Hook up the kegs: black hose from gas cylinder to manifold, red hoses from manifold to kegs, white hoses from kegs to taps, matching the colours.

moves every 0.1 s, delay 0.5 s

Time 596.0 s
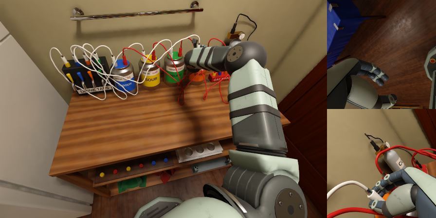C550 R549585433479508597597512520010t511527604i521549605m506551605r492536547e551544328 L395581196578563503544442569026t513480604i520441605m505441605r492466556e433504235 E473550

R500504498502500500500
R500506498
R501507499
hold
hold
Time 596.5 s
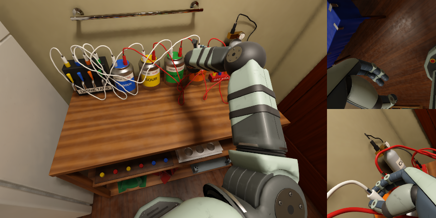C550 R549585433479508597597512520010t512527604i521549605m506551605r492536547e551544329 L395581196578563503544442569026t513480604i520441605m505441605r492466556e433504235 E473550

R500506500499500499500
R500506499499500498500t503528487i496487494m498485493
R500506499499500498500t503529487i496486494
R500506499m499484493
R500508499
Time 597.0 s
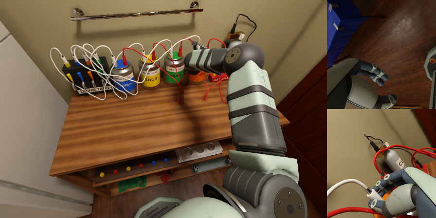C550 R549586433479505598597511520010t513527604i521550605m506551605r492536547e551545329 L395581196578563503544442569026t513480604i520441605m505441605r492466556e433504236 E473550

hold
hold
R500503499
R500499499m502485492
R500498499499500500500t503521491i499490496m502489494r500499502
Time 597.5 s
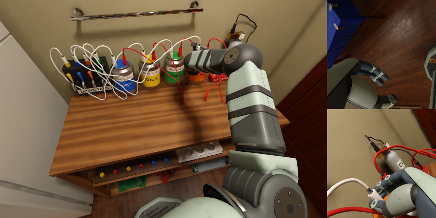C550 R549586433479505598598509520010t512528604i519550605m502551606r492536547e550546329 L395581196578563503544442569026t513480604i520441605m505441605r492466556e433504236 E473550

Rt502506498i500500499m503499498r500499504
Rt501495500i501507500m502506499r500498508
Rt501493500i501507500m501507499r500498506
Rt501492500i501507500m501506500r500499504
Rt501494500i500503500m501503500
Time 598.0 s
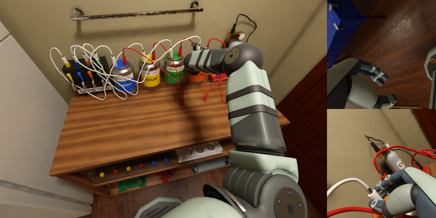C550 R549586433479506598598509520010t512528604i519550605m502550606r492536547e550545329 L395581196578563503544442569026t513480604i520441605m505441605r492466556e433504235 E473550

R501499499t500496500r500500501
R500498499500500499500i500499500
R499496499500499495500
R498493499499499491500
R499494498499499493500t500500501
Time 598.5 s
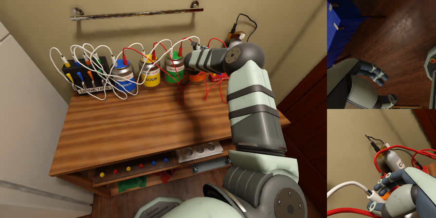C550 R549586433479506598598509520023t512522604i520557605m505557605r492534555e550545328 L395581196578563503544442569026t513480604i520441605m505441605r492466556e433504235 E473550

hold
Rt500501500
hold
R500499499t500502500i500499500m500499500
R500494499t501505499i500498500
